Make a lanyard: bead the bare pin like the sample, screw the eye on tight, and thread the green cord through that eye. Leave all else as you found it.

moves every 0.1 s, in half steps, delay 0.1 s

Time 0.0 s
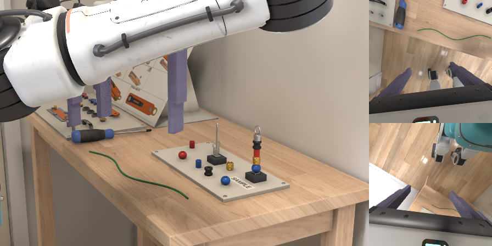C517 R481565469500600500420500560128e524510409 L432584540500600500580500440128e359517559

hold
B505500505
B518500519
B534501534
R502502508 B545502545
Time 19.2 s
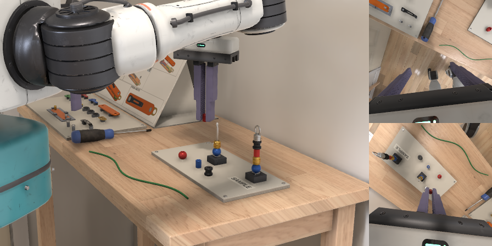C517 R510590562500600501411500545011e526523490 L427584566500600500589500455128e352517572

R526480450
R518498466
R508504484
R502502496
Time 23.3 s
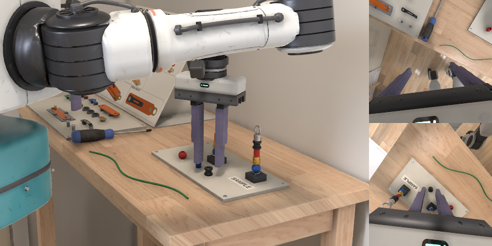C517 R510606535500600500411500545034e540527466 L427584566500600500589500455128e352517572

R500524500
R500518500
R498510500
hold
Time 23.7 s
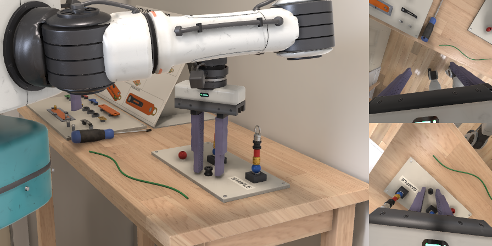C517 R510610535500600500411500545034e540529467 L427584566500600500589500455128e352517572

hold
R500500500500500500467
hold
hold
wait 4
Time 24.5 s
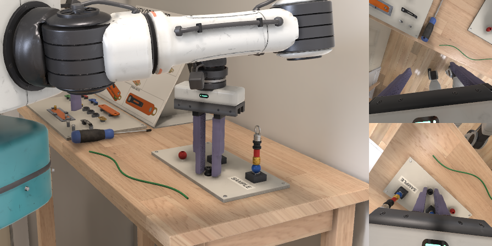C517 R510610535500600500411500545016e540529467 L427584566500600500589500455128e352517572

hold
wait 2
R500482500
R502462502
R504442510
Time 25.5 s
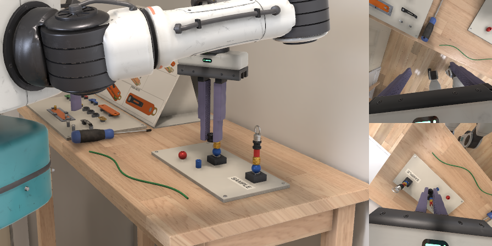C517 R512592541500600500411500545016e538524469 L427584566500600500589500455128e352517572

R516466556
R512482544
R508494530
R506500514
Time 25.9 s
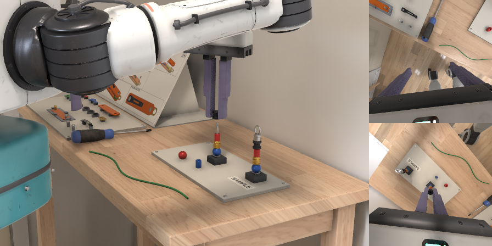C517 R515586552500600500411500545016e534521478 L427584566500600500589500455128e352517572

R502502504
hold
hold
R500508500
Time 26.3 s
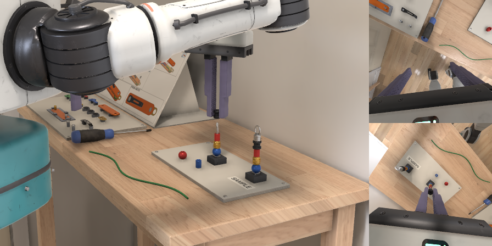C517 R515586553500600500411500545016e533521480 L427584566500600500589500455128e352517572

R500518500
R500524500e500502502
R500524500
R500524500
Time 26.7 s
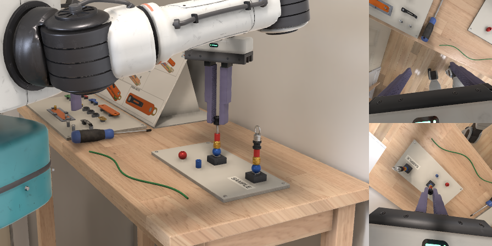C517 R515590553500600500411500545016e533522480 L427584566500600500589500455128e352517572

R500526500500500500518
R500516500
hold
R500500500
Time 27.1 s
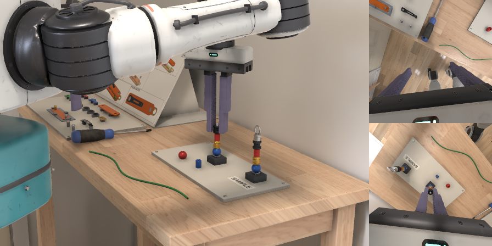C517 R515594553500600500411500545024e533523480 L427584566500600500589500455128e352517572

hold
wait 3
R500478502500508500500
R500460508500520500500
R500460532500544500500
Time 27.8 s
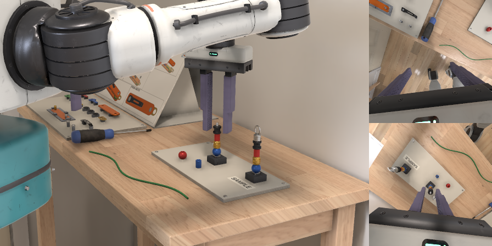C517 R515592553500600500412500547034e533523480 L427584566500600500589500455128e352517572

R500476556500568500500
R502504564500582500500
R502532554500588500500
R502556530500584500500
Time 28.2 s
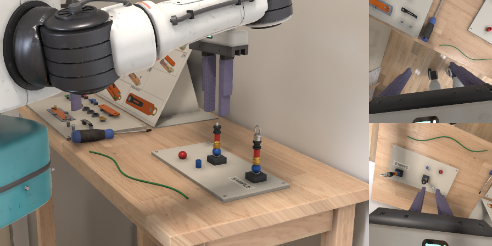C517 R515587563500600500443500582034e527521489 L427584566500600500589500455128e352517572

R500566510502574498500
R500554502502554498500
R500534500502534500500
R500516500502518500500
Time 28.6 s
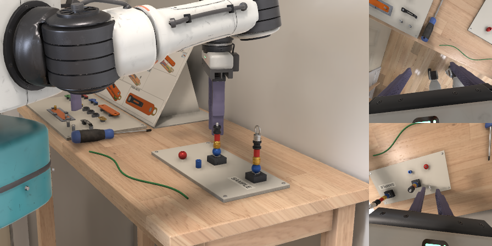C517 R515600567500600500494500600034e524526493 L427584566500600500589500455128e352517572

hold
hold
R502512500500490500500e498498504
R502524500500484500500
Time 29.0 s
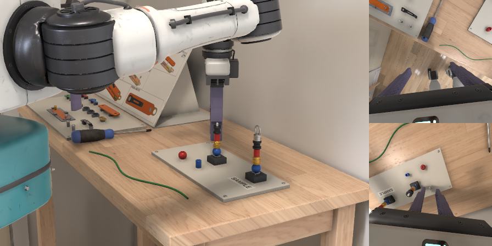C517 R515602567500600500502500600034e525527492 L427584566500600500589500455128e352517572

R500528500500482502500
R500528498500480502500
R500524500500482500500
R500518500500488500500
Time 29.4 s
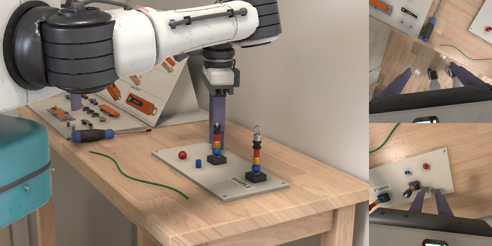C517 R516608567500600500488500599034e525529493 L427584566500600500589500455128e352517572

R500510500500494500500
hold
hold
R500500500500500500467
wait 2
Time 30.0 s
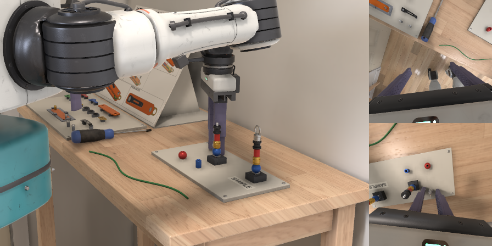C517 R516610567500600500482500598034e525531493 L427584566500600500589500455128e352517572

hold
hold
hold
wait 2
R500478500500508500500
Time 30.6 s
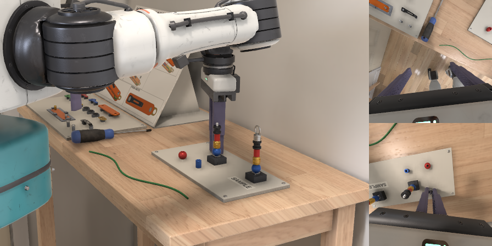C517 R516610567500600500482500598013e525531493 L427584566500600500589500455128e352517572

R500454498500520500500
R500430494500534500500
R500418488498546500500
R500420476498566500500
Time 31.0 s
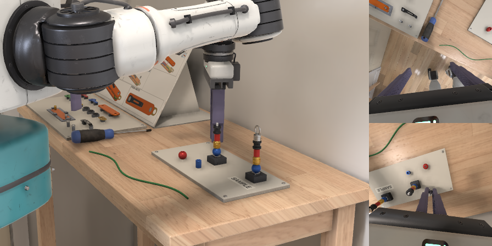C517 R516601566500600501497499600013e525526492 L427584566500600500589500455128e352517572

R498434464500584500500
R498456454500586500500
R498476450498578502500
R500492460498560502500e518484464
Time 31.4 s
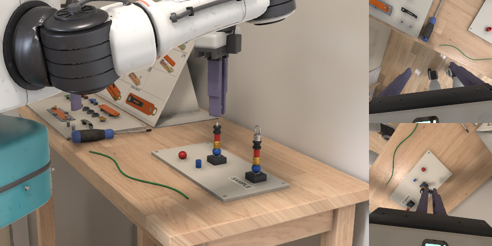C517 R516586559500600501552499585013e529518485 L427584566500600500589500455128e352517572

R500502476500540500500
R500504488500520500500
hold
hold
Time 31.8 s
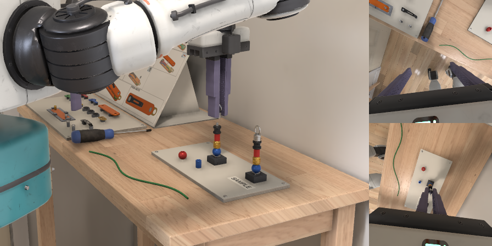C517 R515586553500600500577500564013e532516479 L427584566500600500589500455128e352517572

hold
R498508500
R500514500
R500514500
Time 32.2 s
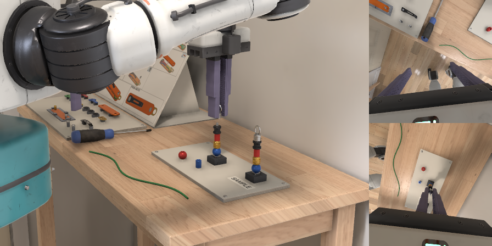C517 R515586553500600500577500564013e532516479 L427584566500600500589500455128e352517572

R500510500
R500510500
R500508500
R500506500
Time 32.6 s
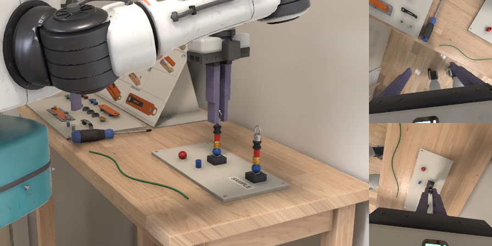C517 R515589553500600500577500564013e532518479 L427584566500600500589500455128e352517572

hold
hold
R500504500500520500500
R500504500500544500500
R500504500500572500500
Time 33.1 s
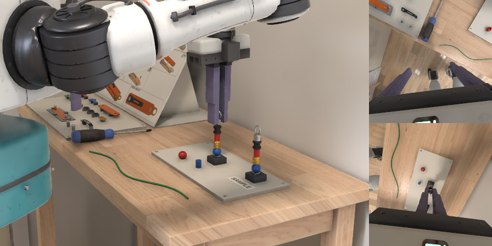C517 R515589553500600500580500559013e532518479 L427584566500600500589500455128e352517572

R500504500500596500500
R500504500500606500500
R500504500500608500500e496488502
R500504500500610502500
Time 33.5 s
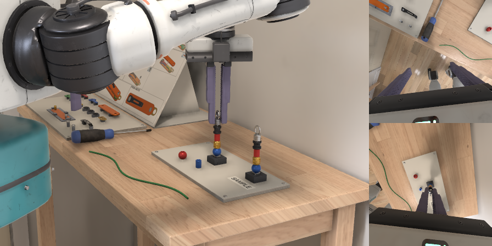C517 R515589553500600500600500498013e532517479 L427584566500600500589500455128e352517572

R500504500500610502500
R500504500500610500500
R500504500500610500500
R500504500500610500500e494486504
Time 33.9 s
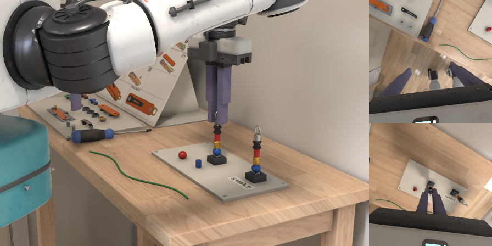C517 R515589553500600500566500425013e532515479 L427584566500600500589500455128e352517572

R500504500500602500516
R500504500500566500500
R500504502500526500500
R500500502500508500500
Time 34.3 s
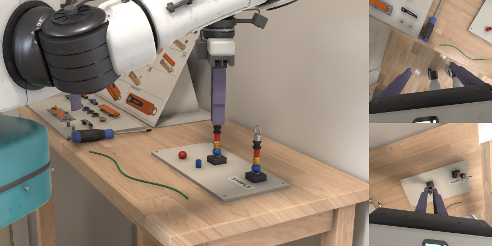C517 R515590553500600500503500400027e531512480 L427584566500600500589500455128e352517572

R500498500500498500500
R500498500500472500500
R500500500500442500500
R500500500500416500500
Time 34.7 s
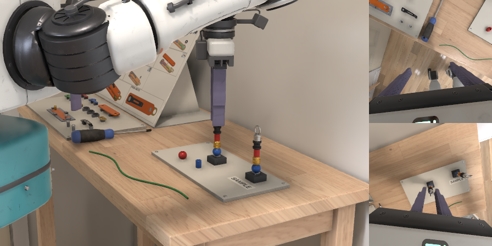C517 R515590553500600500509500400029e531513480 L427584566500600500589500455128e352517572

R500500500500398500500
R500500500500392500500
R502502500500390500500e502506500
R500500500500390500500
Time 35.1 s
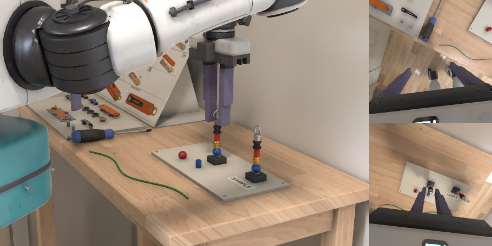C517 R515590553500600500573500431029e532515480 L427584566500600500589500455128e352517572

R500500500500390500500
R500500500500390500500
R500500500500392500500
R500500500500392500500e500504502
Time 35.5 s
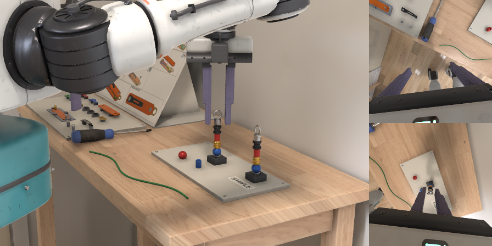C517 R515590553500600500600500509029e532517480 L427584566500600500589500455128e352517572

R500500500500390500500
R500500500500390500500
R500502498500390500500
R500500500500390500500
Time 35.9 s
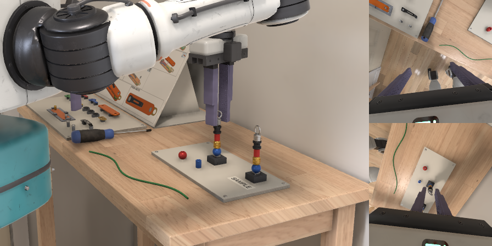C517 R515590553500600500561500580029e532519480 L427584566500600500589500455128e352517572

R500500500500398500471e500500500
R500500500500436500500
R500500500500474500500
hold
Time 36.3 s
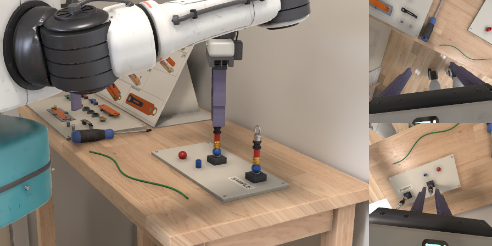C517 R516590553500600500496500600029e533520479 L427584566500600500589500455128e352517572

R500500500500502500500
R500500500500518500500
R500500500500540500500
R500500502500568500500
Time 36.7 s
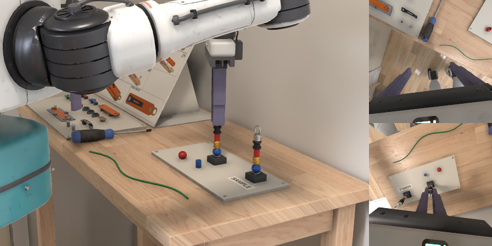C517 R516590553500600500498500600013e533520480 L427584566500600500589500455128e352517572

R500500502500592500500
R500500500500600500500
R500500500502600500500
R500500500502602500500e500488496
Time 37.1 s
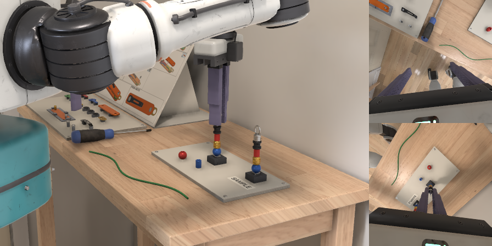C517 R515590553500600499558501582013e532519480 L427584566500600500589500455128e352517572

R500500502500602500500
R500500502500602500500
R500500502500602498500
R500500500500602498500
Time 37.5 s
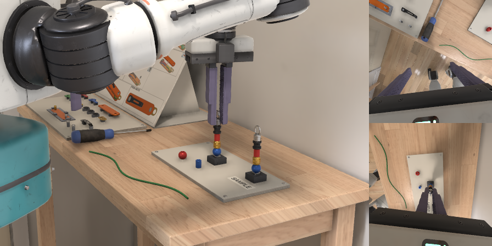C517 R515590553499600500598501518013e532517480 L427584566500600500589500455128e352517572

R502500500500602500500e498486496
R502500500502602500500
R502500500500602498500
R500498500500602498500
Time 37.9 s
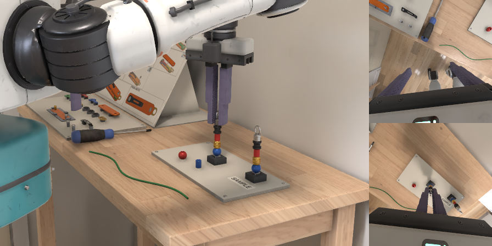C517 R515590553499600500582501443013e532515479 L427584566500600500589500455128e352517572

R500498500500596500516
R500500500500560500500
R500500500500524500500
hold
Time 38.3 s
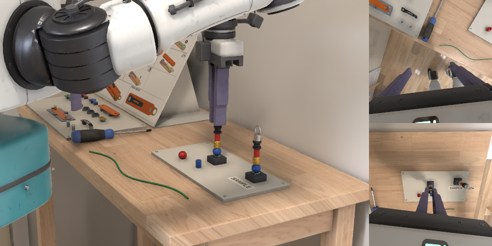C517 R515590553500600500532500405013e531514479 L427584566500600500589500455128e352517572

R500500500500502500500
hold
hold
hold
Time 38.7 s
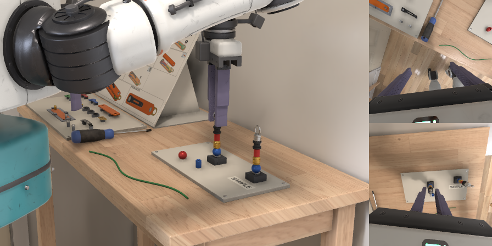C517 R515590553500600500528500404029e531514479 L427584566500600500589500455128e352517572

hold
R500500500500474500500
R500500500500446500500
R502500500500420500500
R502500500500402498500e500502502
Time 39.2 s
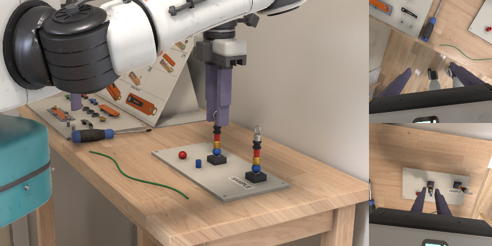C517 R515590553500600500554500416029e532514479 L427584566500600500589500455128e352517572

R500500500500394498500
R498498500500390500500
R500500500500390500500
R500502500500390500500
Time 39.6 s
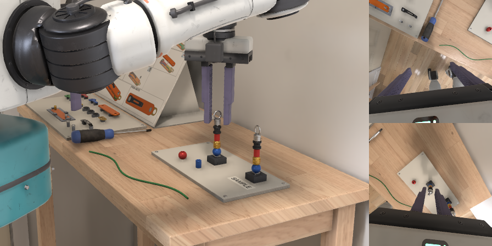C517 R515589553500600500598500481029e532516480 L427584566500600500589500455128e352517572

R500500500500390500500
R500500500500392500500e500504502
R500500500500392500500
R500500500500390500500
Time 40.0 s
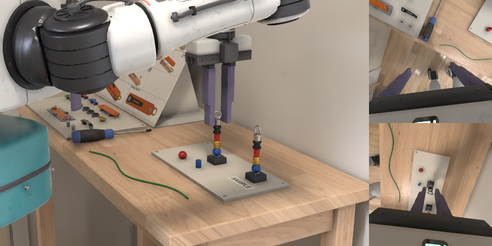C517 R515590553500600500580500560029e532518480 L427584566500600500589500455128e352517572

R502500500500390500500
R500500500500390500500
R500500500500390500500e500502502
R500500500500398500471
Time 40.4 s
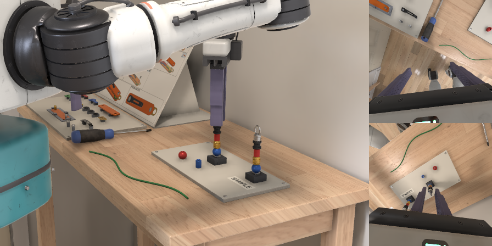C517 R515590553500600500508500600029e533520479 L427584566500600500589500455128e352517572

R500500500500436500500
R500502498500474500500
R500500500
R500500500500502498500
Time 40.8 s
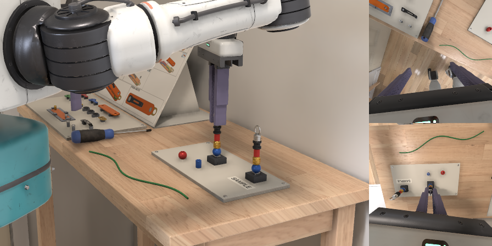C517 R515590553499600500468500595013e533521479 L427584566500600500589500455128e352517572

R500500500500526498500
R500500500500552500500
R500500500500580500500
R500500500500600500500
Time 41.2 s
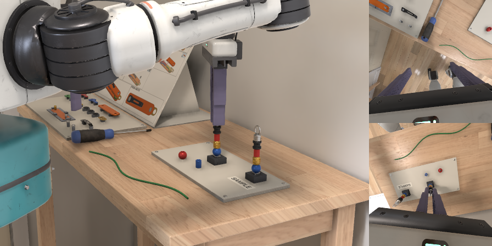C517 R515590553500600500495500600013e533520479 L427584566500600500589500455128e352517572

R500500500500608500500e498488498
R500500500500610500500
R500500500500610500500
R500500500500608500500
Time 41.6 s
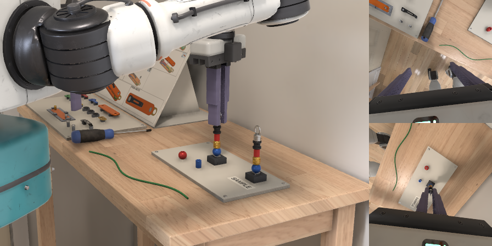C517 R515590553500600500570500571013e532519480 L427584566500600500589500455128e352517572

R500500500500608500500
R500498500500610500500e496486500
R500498500500610500500
R500498500500610500500
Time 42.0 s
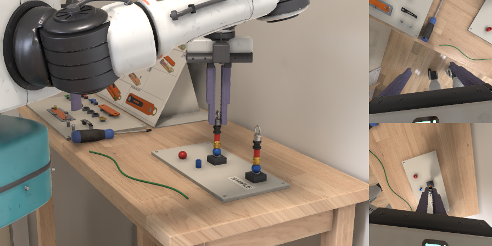C517 R515590553500600500600500496013e532517480 L427584566500600500589500455128e352517572

R500500500500610500500
R500500500500610500500
R500500500500610500500e496484500
R500500500500602500516
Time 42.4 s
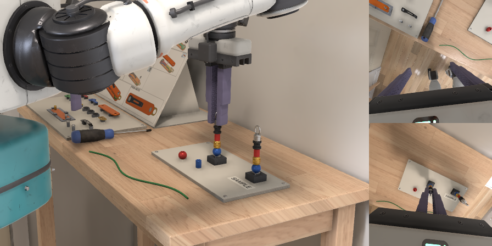C517 R515590553500600500564500423013e532515480 L427584566500600500589500455128e352517572

R500498500500564498500
R502498500500526498500
hold
R500500500500498500500
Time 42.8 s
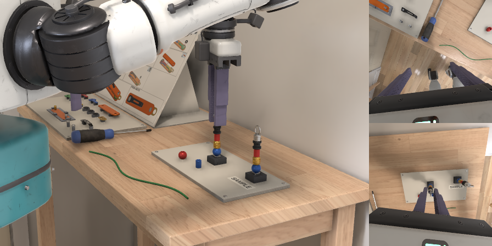C517 R515590553500600500528500404029e531513480 L427584566500600500589500455128e352517572

R500500500500476500500
R500500500500450500500
R500500500500422500500
R500502500500400500500
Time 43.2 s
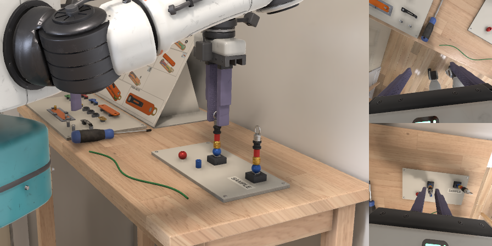C517 R516590553500600500552500415029e531514480 L427584566500600500589500455128e352517572

R500502500500392500500
R500500500500390500500
R500500500500390500500e500504502
R500500500500390500500
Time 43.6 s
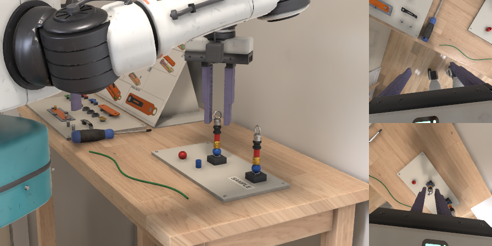C517 R515590553500600500598500481029e532517479 L427584566500600500589500455128e352517572

R500498500500390500500
R500500500500392500500
R500500500500392500500
R500502500500390500500
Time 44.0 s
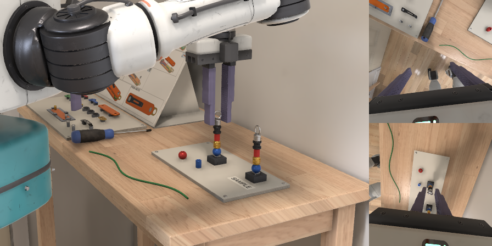C517 R515590553500600500580500559029e532518480 L427584566500600500589500455128e352517572

R500500500500390500500e500502502
R500500500500390500500
R500500500500390500500
R500500500500398500471
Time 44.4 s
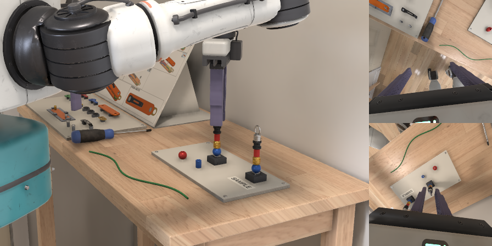C517 R515590553500600500509500600029e533519480 L427584566500600500589500455128e352517572

R500500500500436500500
R500500500500474500500
hold
R500500500500502500500
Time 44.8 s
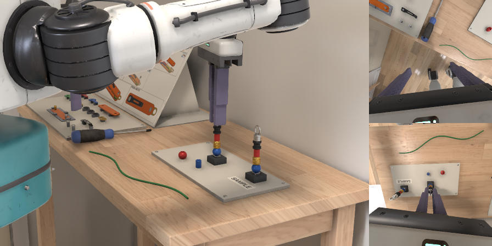C517 R515590553500600500469500595013e533521480 L427584566500600500589500455128e352517572

R500500500500524500500
R500500500500552500500
R500500500500578500500e498488500
R500500500500598500500
